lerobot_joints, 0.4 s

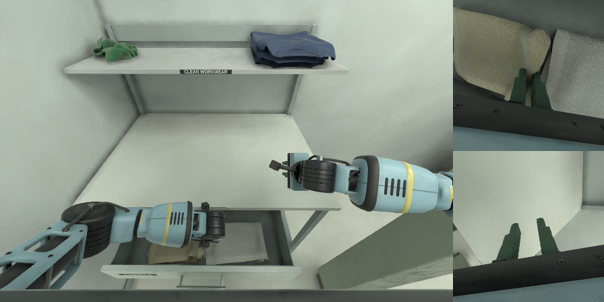R joints 91 51 -96 119 28 -68 -6, 531 -218 960, 71 1 -70, 70 -1 71, 28. L joints 69 16 -102 89 43 -89 85, 376 107 716, 14 33 -93, 1 -94 -33, 9. Torso joints 487. Base. Head 0 43. Camera 137 0 1415, 73 0 -68, 0 -100 0
{"right_j1.pos": 90.7, "right_j2.pos": 51.4, "right_j3.pos": -95.8, "right_j4.pos": 119.5, "right_j5.pos": 27.8, "right_j6.pos": -68.1, "right_j7.pos": -6.2, "right_grip.pos": 25, "left_j1.pos": 68.8, "left_j2.pos": 16.4, "left_j3.pos": -102.0, "left_j4.pos": 89.5, "left_j5.pos": 43.2, "left_j6.pos": -88.7, "left_j7.pos": 84.6, "left_grip.pos": 8, "t1.pos": 486.6, "forward.pos": 0.0, "left.pos": 0.0, "turn_left.pos": 0.0, "pan.pos": 0.0, "tilt.pos": 42.9}

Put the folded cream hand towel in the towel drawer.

{"right_j1.pos": 90.7, "right_j2.pos": 51.4, "right_j3.pos": -95.8, "right_j4.pos": 119.5, "right_j5.pos": 27.8, "right_j6.pos": -68.1, "right_j7.pos": -6.2, "right_grip.pos": 25, "left_j1.pos": 68.6, "left_j2.pos": 7.8, "left_j3.pos": -101.9, "left_j4.pos": 78.4, "left_j5.pos": 47.4, "left_j6.pos": -95.7, "left_j7.pos": 81.9, "left_grip.pos": 4, "t1.pos": 486.6, "forward.pos": 0.0, "left.pos": 0.0, "turn_left.pos": 0.0, "pan.pos": 0.0, "tilt.pos": 42.9}
